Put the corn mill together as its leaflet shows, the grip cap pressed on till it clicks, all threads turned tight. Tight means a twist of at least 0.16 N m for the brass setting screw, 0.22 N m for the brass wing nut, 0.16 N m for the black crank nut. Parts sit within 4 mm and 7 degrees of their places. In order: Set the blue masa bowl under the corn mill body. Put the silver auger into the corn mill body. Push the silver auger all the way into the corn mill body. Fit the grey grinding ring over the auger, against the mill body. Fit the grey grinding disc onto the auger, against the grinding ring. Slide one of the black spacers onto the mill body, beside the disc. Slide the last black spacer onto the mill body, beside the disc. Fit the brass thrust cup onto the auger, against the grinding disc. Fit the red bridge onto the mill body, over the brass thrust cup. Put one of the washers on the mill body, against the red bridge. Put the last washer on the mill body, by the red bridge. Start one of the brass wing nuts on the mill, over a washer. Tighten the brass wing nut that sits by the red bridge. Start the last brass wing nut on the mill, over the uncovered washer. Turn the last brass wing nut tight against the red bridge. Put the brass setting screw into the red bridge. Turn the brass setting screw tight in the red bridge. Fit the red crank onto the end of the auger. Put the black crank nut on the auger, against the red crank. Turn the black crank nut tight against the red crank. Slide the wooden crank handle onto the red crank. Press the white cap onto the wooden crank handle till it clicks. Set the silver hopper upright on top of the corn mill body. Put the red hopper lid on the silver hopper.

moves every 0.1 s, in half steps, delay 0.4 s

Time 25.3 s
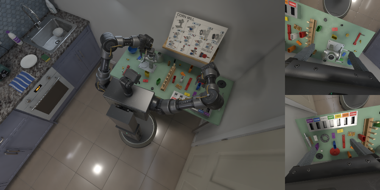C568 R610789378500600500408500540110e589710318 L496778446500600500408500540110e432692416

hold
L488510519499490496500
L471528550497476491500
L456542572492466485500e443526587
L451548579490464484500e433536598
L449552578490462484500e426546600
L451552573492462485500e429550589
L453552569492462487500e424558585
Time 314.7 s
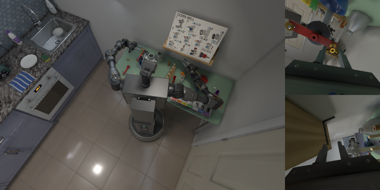C568 R585816465446475580476596514034e643819350 L480832516588499453546526585039e402805476

hold
hold
hold
hold
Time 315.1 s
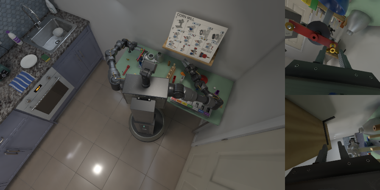C568 R585816465446475580476596514034e643819350 L480832516588499453546526585039e402805476

hold
hold
hold
hold
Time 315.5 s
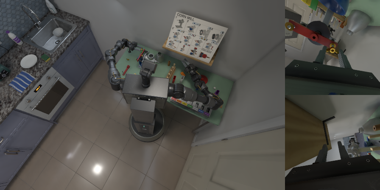C568 R585816465446475580476596514034e643819349 L480832516588499452546526585039e402805476

L500500500
L499502502
L497502503
hold
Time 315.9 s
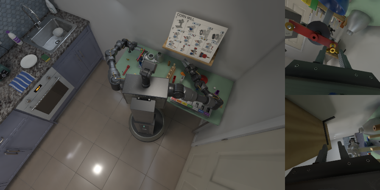C568 R585816465446475580476596514034e643819349 L480832516588499452546526585039e402805476

hold
hold
hold
hold
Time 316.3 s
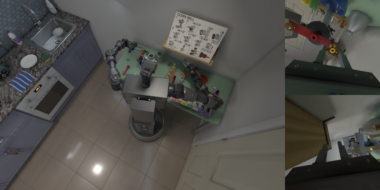C568 R586816465446475580476596514034e643819349 L480832516588499452546526585039e403805476

hold
hold
hold
hold
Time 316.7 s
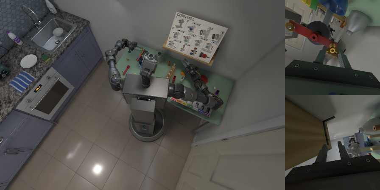C568 R585816465446475580476596514034e643819349 L480833516588499452546526585039e403805476

hold
hold
L503500497
L508502496500502500500
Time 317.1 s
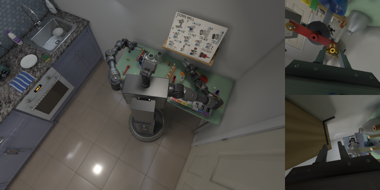C568 R585816465446475580476596514034e643819349 L480833516588499452546526585039e403805476

L506502496
hold
hold
hold
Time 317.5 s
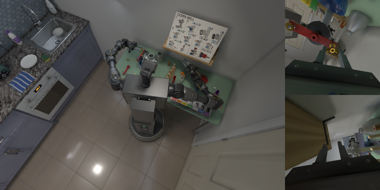C568 R585816465446475580476596514034e643819349 L480833516588499452546526585039e403805476

hold
hold
hold
hold
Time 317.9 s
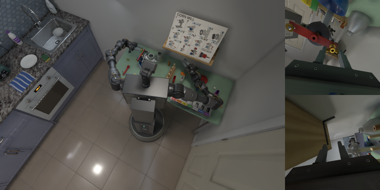C568 R585816465446475580476596514034e643819350 L480833516588499452547526584039e403805476

L503500499
L506500496
hold
hold
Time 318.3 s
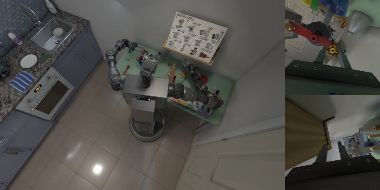C568 R585816465446475580476596514034e643819349 L481833515587499452547526584039e403805476

hold
hold
hold
L504498499
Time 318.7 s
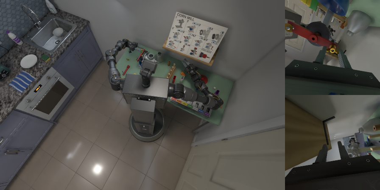C568 R585816465446475580476596514034e643819349 L482833515588499452547526584039e403805476

L507498498
L509498497
L509496497
hold
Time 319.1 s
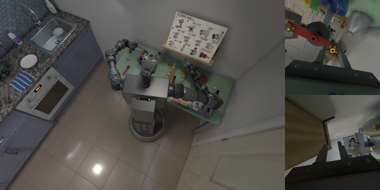C568 R585816465446475580476596514034e643819349 L481833515588499452547526584039e403805476

hold
hold
hold
hold
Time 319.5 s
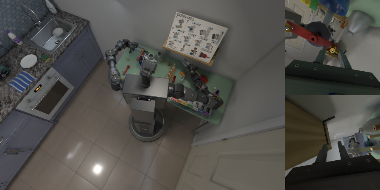C568 R585816465446475580476596514034e643819350 L483833514588499452547526584039e403805476

hold
hold
hold
hold
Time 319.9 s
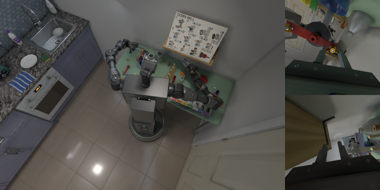C568 R585816465446475580476596514034e643819350 L483833514587499452547526584039e403805476

hold
hold
hold
hold
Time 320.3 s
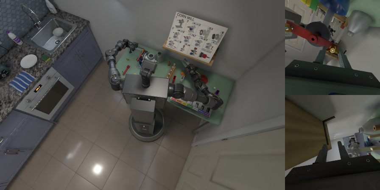C568 R585816465446475580476596514034e643819349 L483833514587499451547526584039e403805476

hold
hold
hold
hold
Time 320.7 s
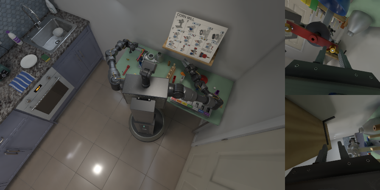C568 R585816465446475580476596514034e643819349 L483833514587499451547526584039e403805476

hold
hold
hold
hold
